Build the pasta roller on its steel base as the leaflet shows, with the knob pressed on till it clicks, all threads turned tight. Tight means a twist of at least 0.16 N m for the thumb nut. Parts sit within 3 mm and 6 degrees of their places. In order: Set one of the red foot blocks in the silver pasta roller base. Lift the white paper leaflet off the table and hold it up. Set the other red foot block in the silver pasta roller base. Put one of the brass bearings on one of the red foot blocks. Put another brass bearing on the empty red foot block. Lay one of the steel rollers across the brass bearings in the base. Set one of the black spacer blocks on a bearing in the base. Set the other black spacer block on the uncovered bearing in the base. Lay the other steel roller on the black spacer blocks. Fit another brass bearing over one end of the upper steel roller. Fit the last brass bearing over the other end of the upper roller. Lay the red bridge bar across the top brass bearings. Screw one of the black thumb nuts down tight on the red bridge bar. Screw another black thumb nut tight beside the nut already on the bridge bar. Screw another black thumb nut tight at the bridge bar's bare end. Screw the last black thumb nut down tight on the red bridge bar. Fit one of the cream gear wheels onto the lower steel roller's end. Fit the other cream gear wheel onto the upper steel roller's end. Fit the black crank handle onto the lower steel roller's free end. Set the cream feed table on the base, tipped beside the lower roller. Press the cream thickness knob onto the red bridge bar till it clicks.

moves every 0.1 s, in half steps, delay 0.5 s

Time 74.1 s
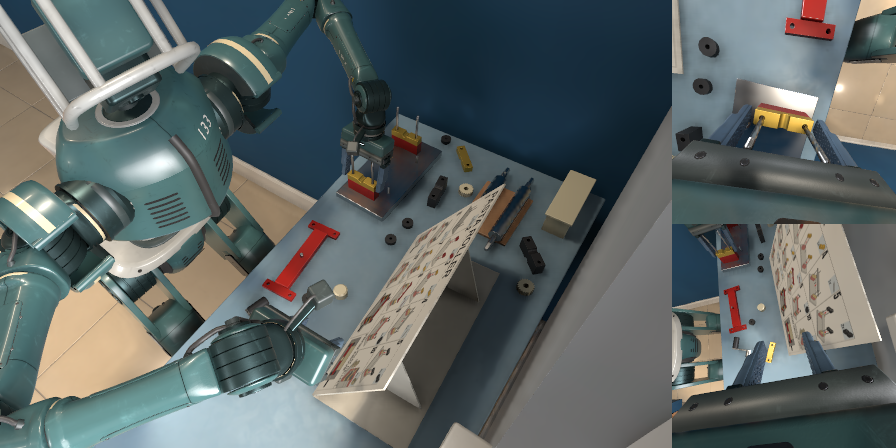C553 R490667328528582549584504445050e403635283 L507720448488598483420501561086e483646523

L603498501507500495490
L607506482508498494500
L604506470511498494489
L604506464511498494500
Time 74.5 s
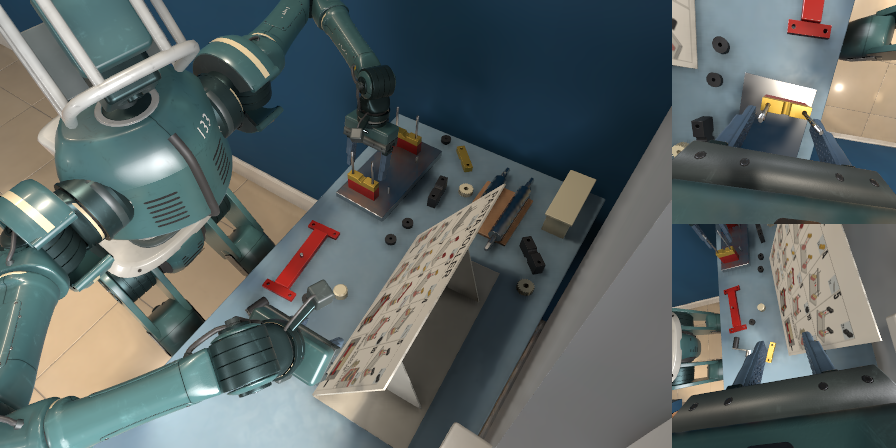C553 R490667328528582549584504445050e403635283 L513710452489598484420501560072e480646524

L602508460509498492500
L602508460508500491500
L602508460508500491500
L598510462508498494500e561504426
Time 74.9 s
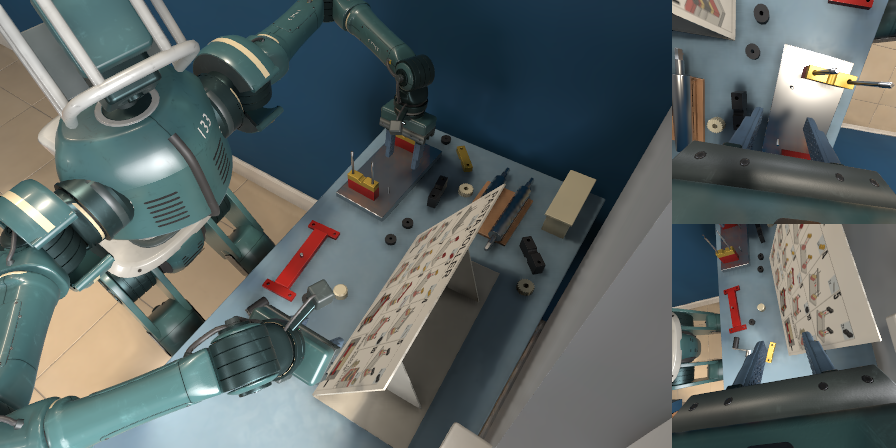C553 R490667328528583549584504445050e403635283 L535709451492599489420500560054e497648515

L591514463508498494500
L566522473
L535532485
L514522496
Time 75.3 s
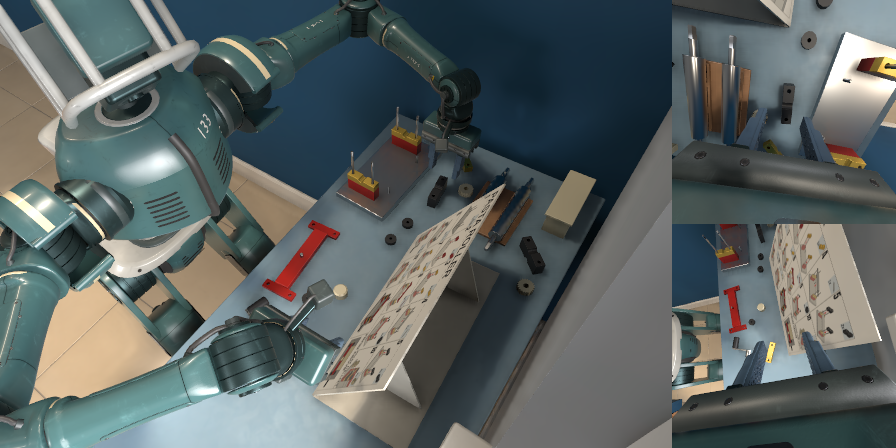C553 R490667328528583549584504445050e403635283 L558711442497600496420500559048e513650500

L506508500
hold
hold
L501518501
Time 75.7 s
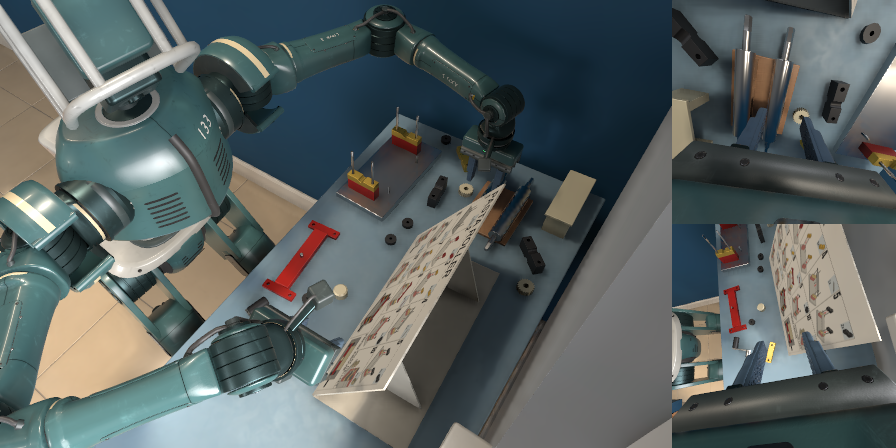C553 R490667328528582549584504445050e403635283 L574715436499600500419500559048e521652487

L506534502
L504544501500498500500
L501544501
L500538500
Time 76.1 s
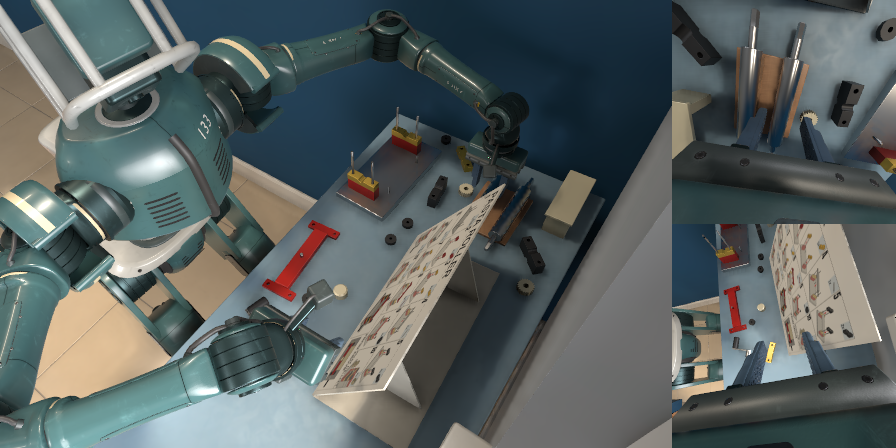C553 R490667328528582549584504445050e403635283 L575717435500600500419500559048e522652487

L500528500
L500516500
hold
hold
